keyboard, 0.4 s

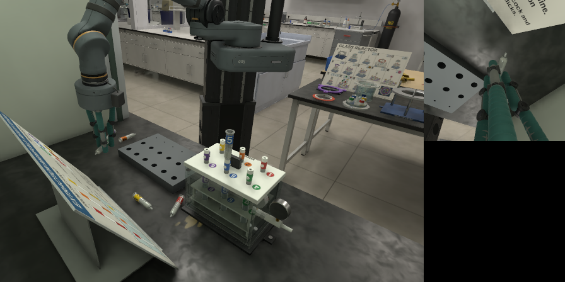R -304 398 677, -5 100 8, -69 2 -73, 23. Camera 485, 2 48 88, 100 -5 0

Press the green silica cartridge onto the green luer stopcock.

> d1 r96 w1 i7 q8 j5 x23
